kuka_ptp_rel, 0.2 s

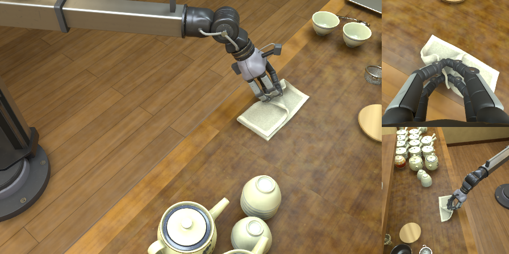R joints -78 279 279 -8 -52 95, 332 1154 35, 24 57 -78, 96 -27 10, 0, tips 18 -3 147, 18 6 149, -18 9 148, -18 -7 147. Torso joints 757. Camera 1017 854 791, -61 6 -79, 9 100 1

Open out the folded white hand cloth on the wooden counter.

PTP_REL {A1 1.31, A2 -0.2, A3 -0.2, A4 5.95, A5 0.62, A6 -11.57}
